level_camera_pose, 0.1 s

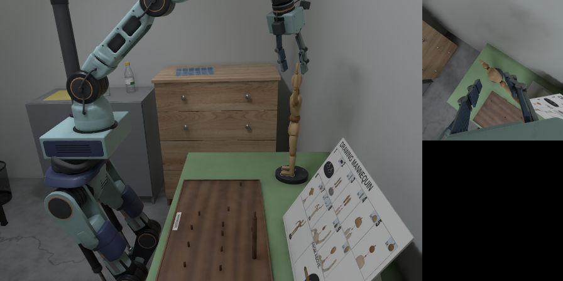R 259 216 1122, 25 94 22, 70 -2 -72, 63. Base. Camera 630, -2 38 92, 100 4 0
R565554531525594522570498428063 B500500500

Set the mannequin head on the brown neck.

R556547530525594522570498428079
